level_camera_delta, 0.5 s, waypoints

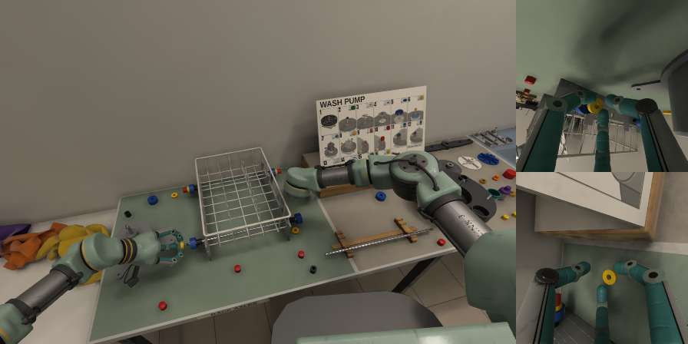R 148 686 632, 17 77 62, -20 64 -74, 40, tips 0 -28 146, 24 14 146, -24 14 147. L -258 664 377, 49 72 49, -86 49 15, 18, tips 0 14 145, 18 -8 145, -17 -8 145. Base. Camera 1571, -1 69 72, 100 2 0

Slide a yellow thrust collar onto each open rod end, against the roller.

R500504501500500500495t500504500i497498500m503498500 L500500500500500500485t500500500i495501498m506501498 B500500500
